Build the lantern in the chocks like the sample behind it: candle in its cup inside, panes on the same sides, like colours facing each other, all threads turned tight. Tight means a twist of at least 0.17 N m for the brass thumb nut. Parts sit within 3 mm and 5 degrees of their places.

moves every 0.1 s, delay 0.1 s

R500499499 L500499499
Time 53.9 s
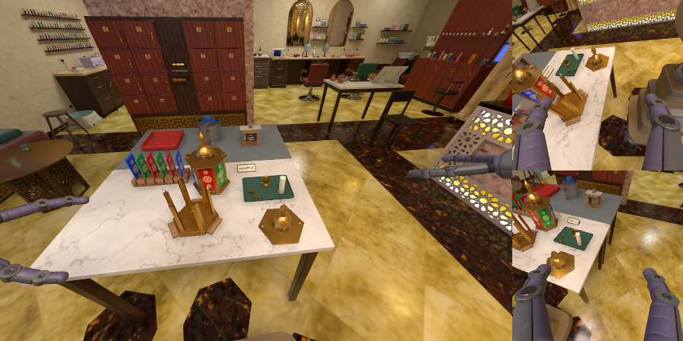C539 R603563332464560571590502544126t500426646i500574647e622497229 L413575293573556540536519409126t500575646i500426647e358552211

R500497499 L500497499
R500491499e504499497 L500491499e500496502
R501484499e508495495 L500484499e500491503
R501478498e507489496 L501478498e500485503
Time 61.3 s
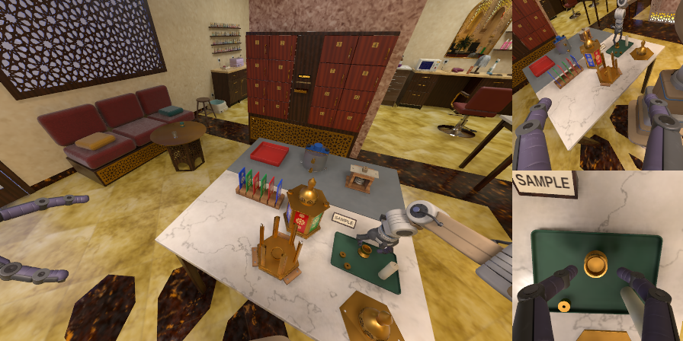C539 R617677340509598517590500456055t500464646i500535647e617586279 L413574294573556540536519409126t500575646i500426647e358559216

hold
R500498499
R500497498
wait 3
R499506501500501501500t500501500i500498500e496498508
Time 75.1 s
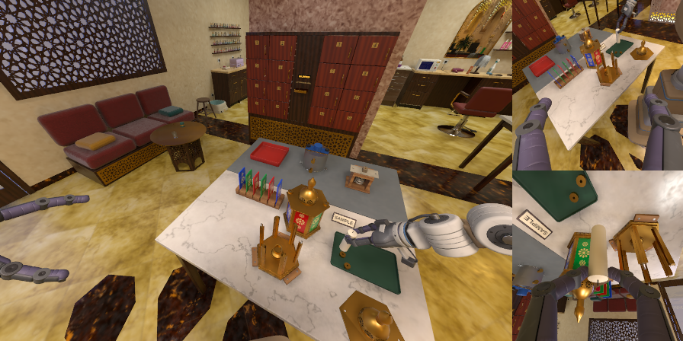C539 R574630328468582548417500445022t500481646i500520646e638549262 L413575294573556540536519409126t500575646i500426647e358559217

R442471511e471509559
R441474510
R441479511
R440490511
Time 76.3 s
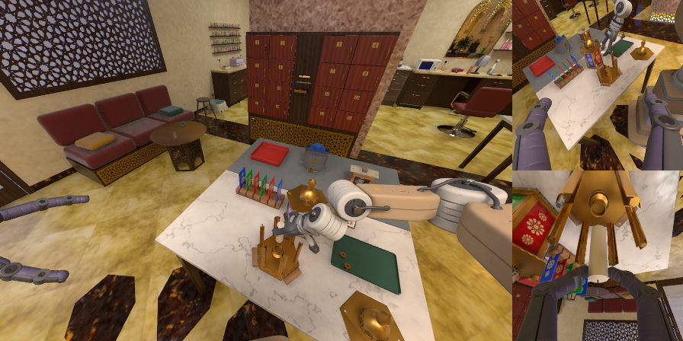C539 R521639338469582548417500445022t500481646i500520646e598568305 L413575293573556540536519409126t500575646i500426647e359560216

R503512498
R503505498
R502501499
hold
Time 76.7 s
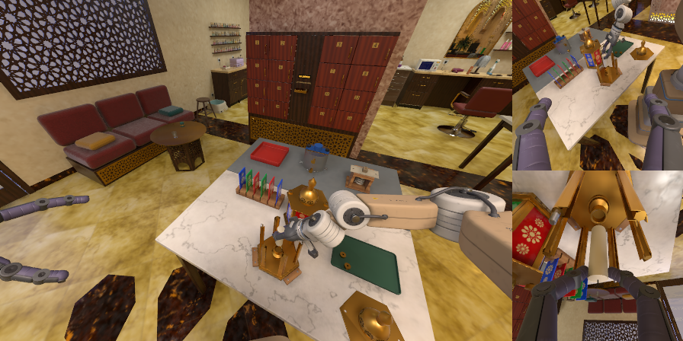C539 R522643338468582548417500445022t500481646i500520646e600572303 L413575293573556540536519409126t500575646i500426647e359560216

hold
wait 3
R502498499
hold
hold
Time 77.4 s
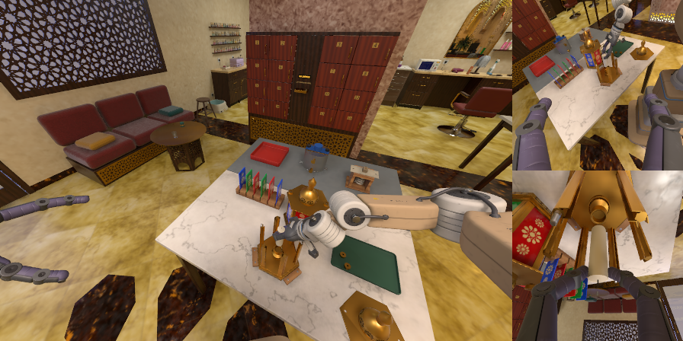C539 R522643338468582548417500445022t500481646i500520646e600572302 L413575294573556540536519409126t500575646i500426647e359560216

hold
R501504499
R502510499
R502515499
R502518499500500501500
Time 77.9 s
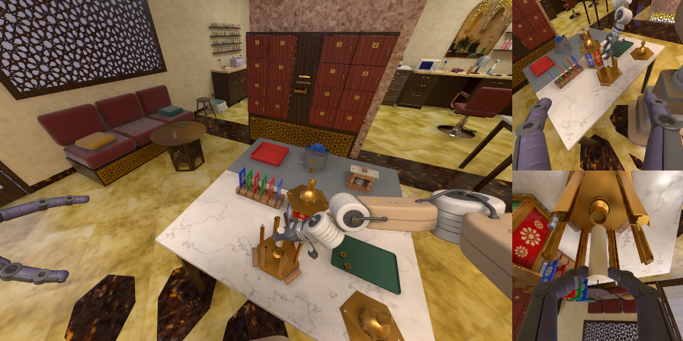C539 R522646338468582548417500445022t500481646i500520646e600573302 L413575294573556540536519409126t500575646i500426647e359560216

R502517498
R502513499
R501511499
R501509499
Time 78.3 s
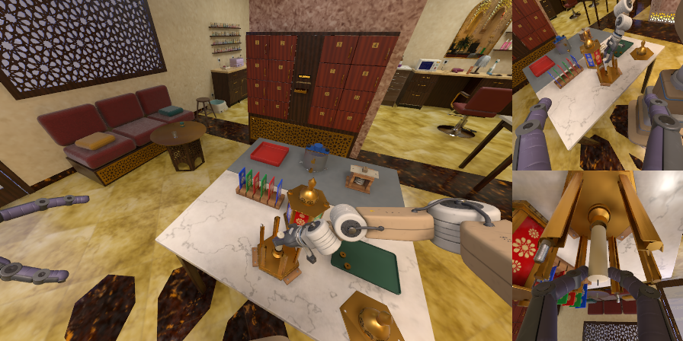C539 R522654338468582548417499445022t500481646i500520646e600577300 L413575294573556540536519409126t500575646i500426647e359560216

R502509499
R501507499
R501504499
R501502499
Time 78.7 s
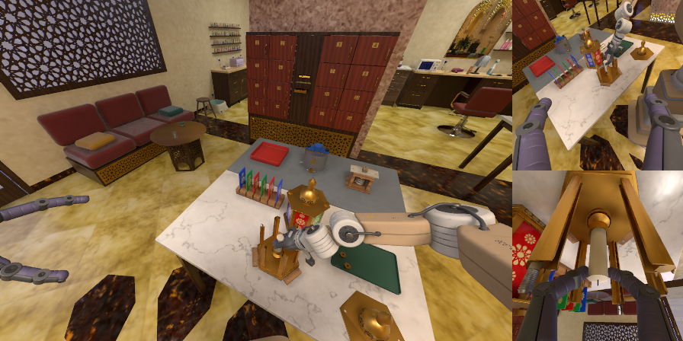C539 R522658338468582548417499445022t500481646i500520646e600579299 L413575294573556540536519409126t500575646i500426647e359560216

R501501499
hold
hold
R501498499t500508497i500486495
R501497499t500503499i500495499
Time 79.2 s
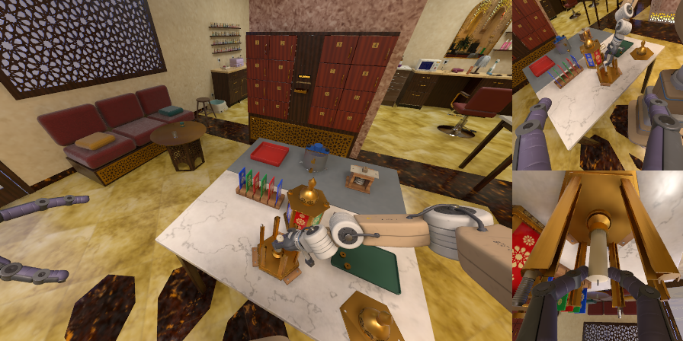C539 R522659338468582548417499445022t500481646i500520646e599580298 L413575294573556540536519409126t500575646i500426647e359560216

R501494499t500499500i500501500
R501490499t500497500i500503500
R501483499t500495500i500505500
R501476500
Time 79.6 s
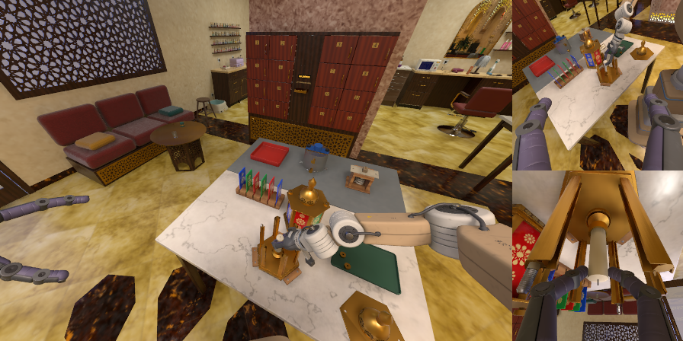C539 R522657338468582548417499444026t500479646i500522647e600579299 L413575294573556540536519409126t500575646i500426647e359560216

R501468500t500497500e500482510
R501462499t500498500
R502466499
R501476499
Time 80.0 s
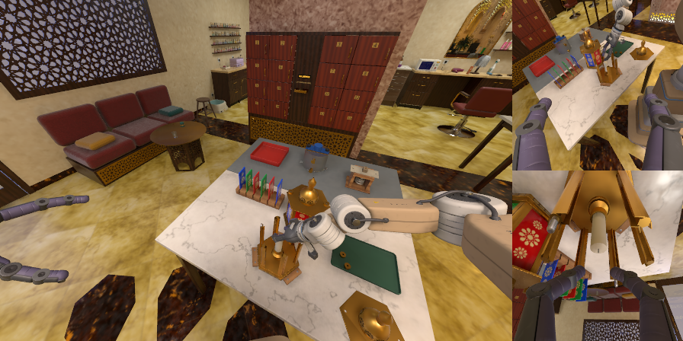C539 R522644338467581548417499444034t500474646i500525647e601572302 L413575294573556540536519409126t500575646i500426647e359560216

R501487499
R501495500
hold
R501499499
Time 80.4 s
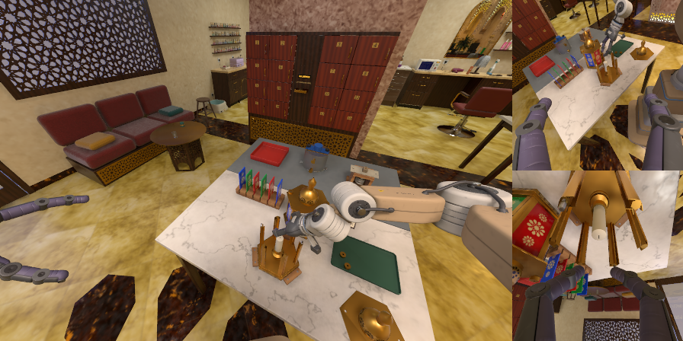C539 R522637338468582548417499445035t500474646i500526647e600569304 L413575294573556540536519409126t500575646i500426647e359560216

hold
B503505497
B507514492
B512523487
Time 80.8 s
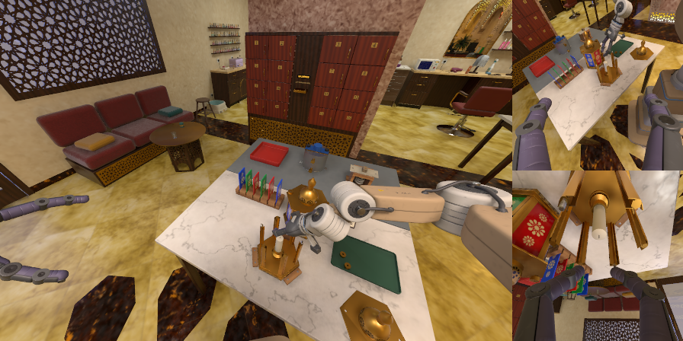C539 R522637339467582548417499444035t500474646i500526647e600569304 L413574294572556540536519409126t500575646i500426647e358560216

B517532481
B521539477
B524546474
B528552470
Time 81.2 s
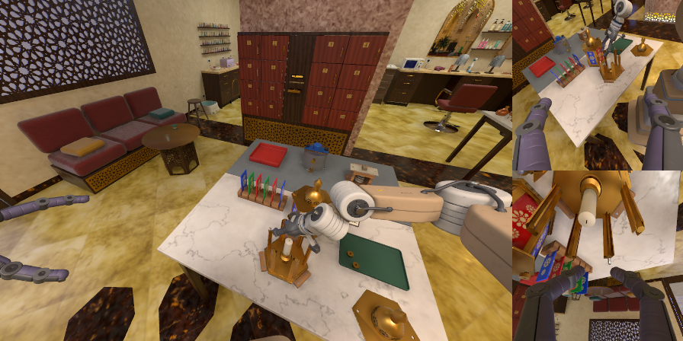C539 R522637339467582548417499444035t500474646i500526647e601569304 L413575294573556540536519409126t500575646i500426647e361559214

B530555467
B532557466
B532558466
B531557467
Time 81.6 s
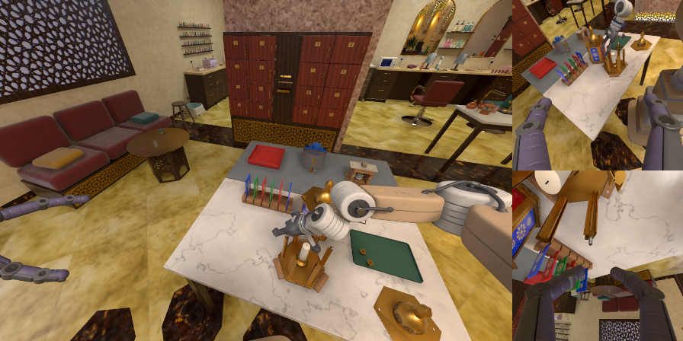C539 R522637339468582548417499445035t500474646i500526647e603569304 L413575294573556540536519409126t500575646i500426647e362559214

B529554469
B527549471
B524544474
B519536479
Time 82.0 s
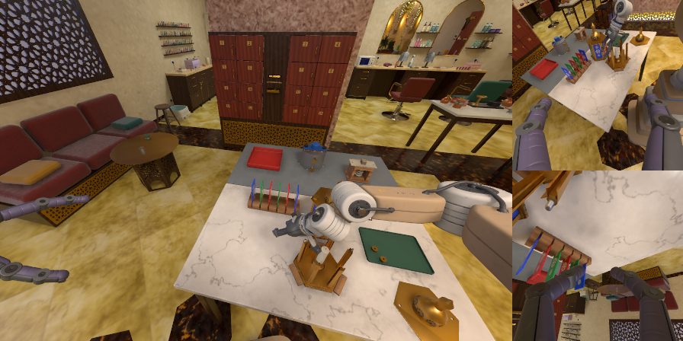C539 R523637338468582548417500445035t500474646i500526647e603569304 L414575294573556540536519409126t500575646i500426647e362559214

B515529483
B511520488
B505509495
hold
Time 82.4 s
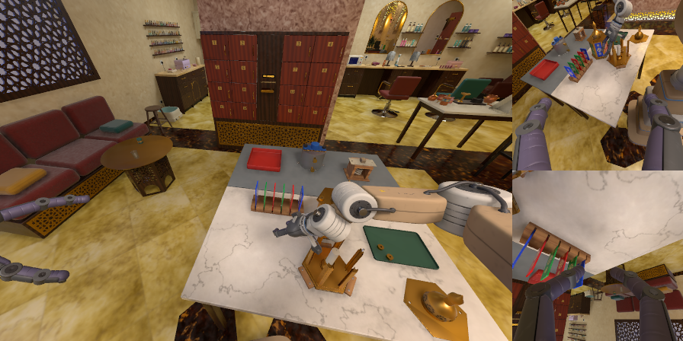C539 R523637338468582548417500445035t500474646i500526647e603568303 L414575293573556540536519409126t500575646i500426647e361560216

hold
hold
hold
hold
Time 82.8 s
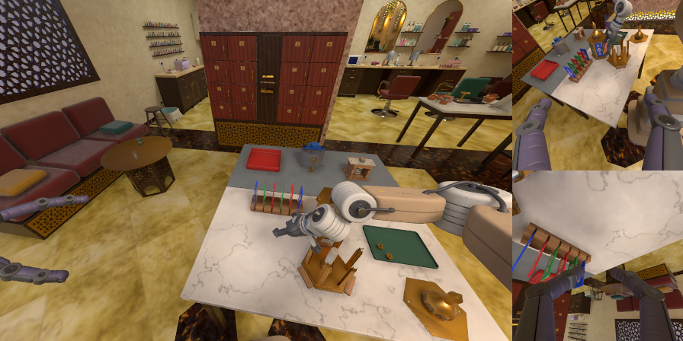C539 R522637338468582548417499445035t500474646i500526647e600569304 L413574293573556540536520409126t500575646i500426647e358560217

hold
hold
hold
hold
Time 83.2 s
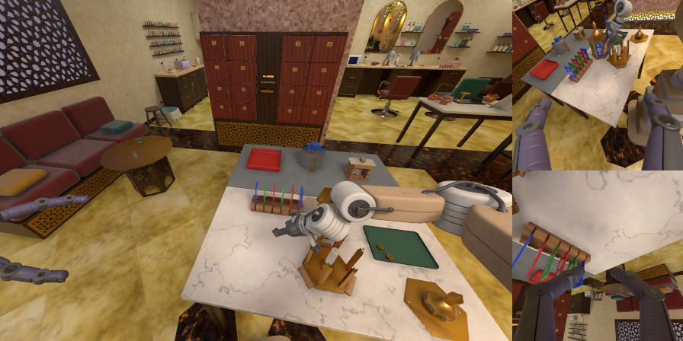C539 R522637338468582548417499445035t500474646i500526647e600569304 L413575293573556540536519409126t500575646i500426647e359560216

R502499500t500501500i500499500
R505500506501503501500t500505500i500495500
R509501515502506501500
R516502526504509502500t500505500i500495500
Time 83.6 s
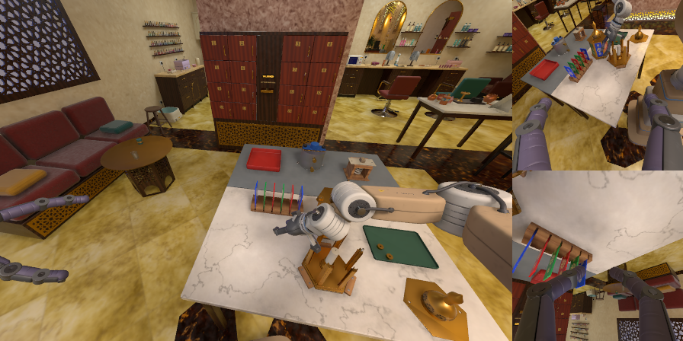C539 R523638340468581549415499447030t500476646i500523647e601569303 L413575294573556540536519409126t500575646i500426647e359560216

R522504536505513503500i500496499
R526505544507516503500t500506498i500491497
R529506550508518503500t500502499i500496499
R530506553508519502500t500506498i500492498e493505502
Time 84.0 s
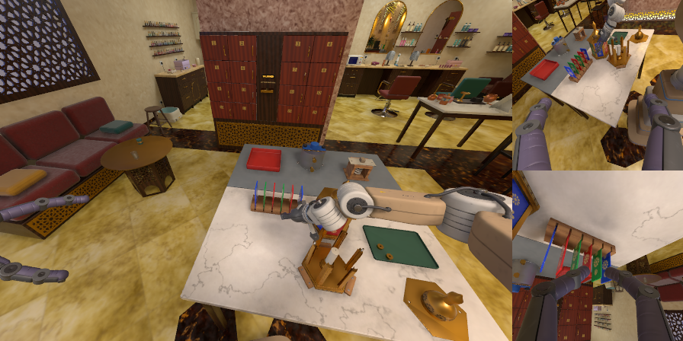C539 R533640358477576561406500466017t500482645i500516645e603571301 L413575294573556540536519409126t500575646i500426647e359560216

R529506553509520501500t500498501i500504502e486505506
R529505553509520501500e481507507
R529506551509519501500e476508507
R525505545508517500500
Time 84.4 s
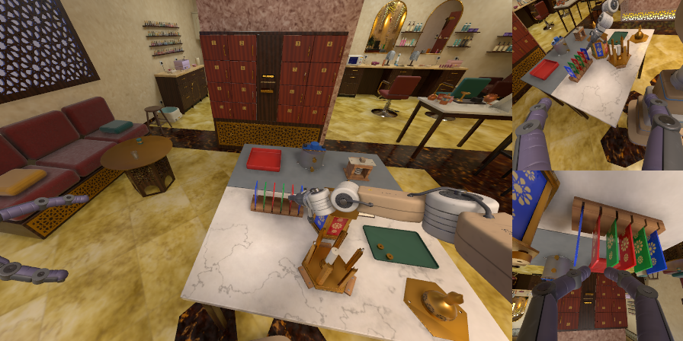C539 R546643382496568573400500494019t500481645i500518646e598573303 L413574293573556540536519409126t500575646i500426647e359559216

R521505538507514500500
R515506526505510500500
R510507515503506499500
R506507508502504499500
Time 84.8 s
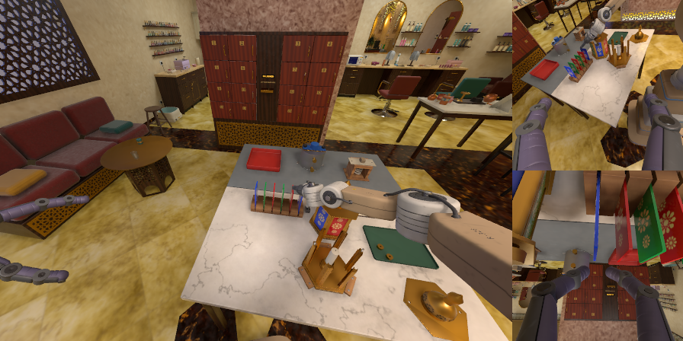C539 R554647397510562578401500512021t500481646i500519647e587577305 L413575293573556540536519409126t500575646i500426647e359560216

R503506504502502500500
R502503501
hold
hold
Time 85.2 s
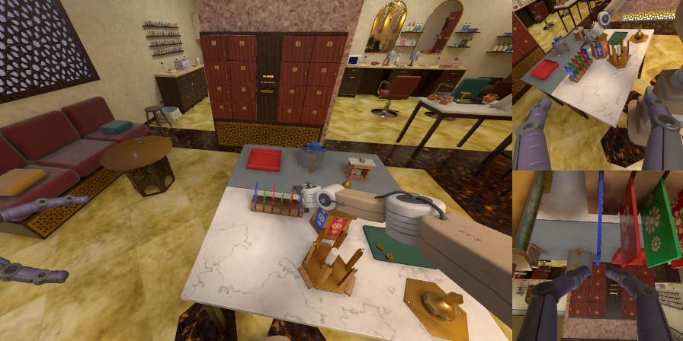C539 R555649400512560579401500515021t500481646i500519647e582579305 L413575293573556540536519409126t500575646i500426647e359560216

hold
R501506499t500504500i500495500
R500514499500501501500
R500514498t500504500i500495500
R501509498t500504501i500495500
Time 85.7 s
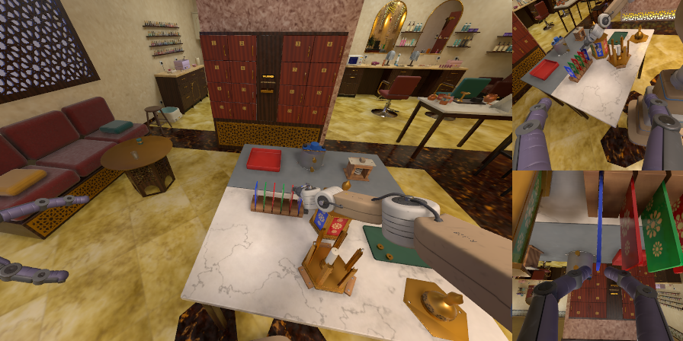C539 R555653400512560579401500516015t500484646i500516647e579581305 L413575293573556540536519409126t500575646i500426647e359560216

R501504498t500504500i500495500
Rt500505500i500495500
Rt500505500i500494500
Rt500505500i500494500
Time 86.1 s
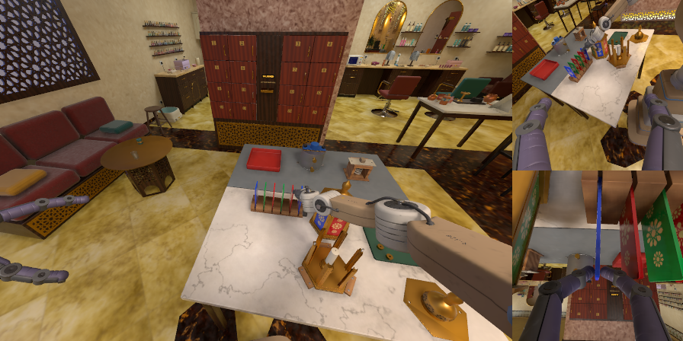C539 R555656399512560579401500516005t500489646i500511647e577583304 L413575293573556540536519409126t500575646i500426647e359560216

Rt500501500i500498499
R502498499t500509495i500485492
R502496499t500519489i500472482
R501492499t500524485i500465476
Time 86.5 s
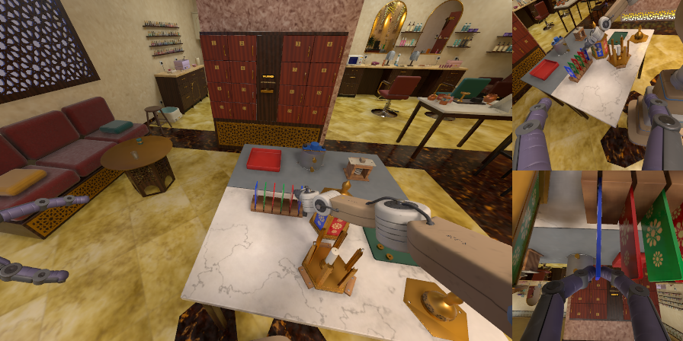C539 R555656400512560579401500516001t500491646i500508647e577583304 L413575293573556540536519409126t500575646i500426647e359560216

R501486499i500466477
R502481498
R501475498
R501470499
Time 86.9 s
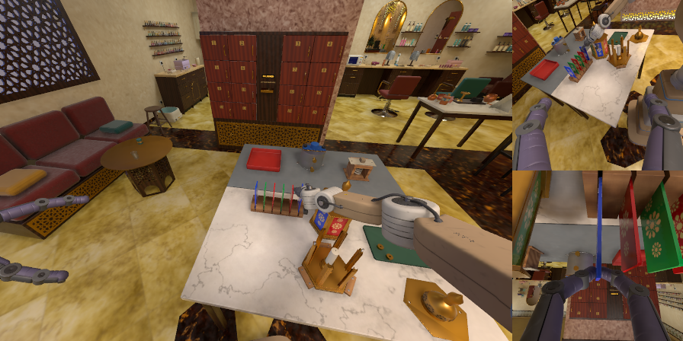C539 R555651399512560579401500516000t500492645i500507646e581580305 L413575293573556540536519409126t500575646i500426647e359560216

R501461499
R501451499e516478506
R502444499e514474507
R502442498499500500500e512477505
